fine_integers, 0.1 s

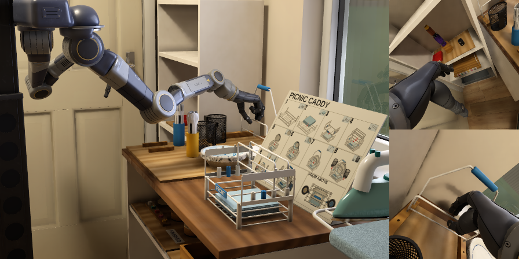R 766 -175 103, 34 -7 -94, 92 -20 34, 18, tips 15 30 124, 24 62 125, 6 63 125, -10 40 66, -22 40 59. L 405 222 176, 0 0 -100, -100 0 0, 96, tips 15 12 123, 21 -106 124, 4 -106 125, -13 -107 122, -28 -104 102. Base. Camera -526 -1711 530, 54 81 -23, 83 -55 0
76613,-17465,10321,22242,17870,3186,1751,1476,3033,12418,2415,6240,12547,611,6327,12505,-982,4040,6615,-2175,3954,5945,40477,22158,17642,22206,-22191,-12,9600,1504,1200,12308,2110,-10567,12423,401,-10621,12530,-1255,-10690,12155,-2815,-10437,10222,0,0,0

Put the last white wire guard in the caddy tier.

76608,-17501,10330,22243,17865,3184,1120,1475,3533,12418,2414,5740,12546,611,5927,12505,-986,3966,6559,-2130,3948,5874,40495,22160,17634,22217,-22203,-12,9600,1504,1200,12308,2110,-10567,12423,401,-10621,12530,-1255,-10690,12154,-2815,-10437,10222,-27,6,0
